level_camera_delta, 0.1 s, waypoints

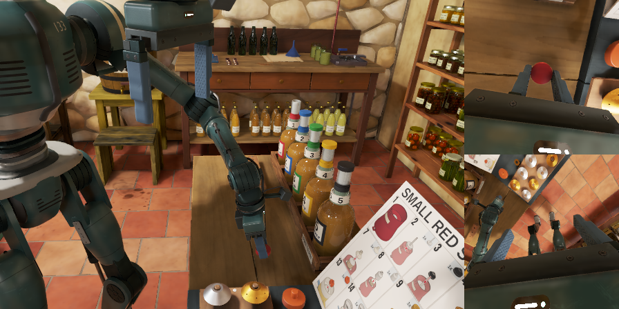R -70 147 446, 0 100 0, -51 0 -86, 110. L 94 605 684, 26 96 -1, -5 0 -100, 37. Base. Camera 655, 1 45 89, 100 -3 0

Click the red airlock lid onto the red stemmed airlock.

R500500500 L510433570500501500491 B500500500
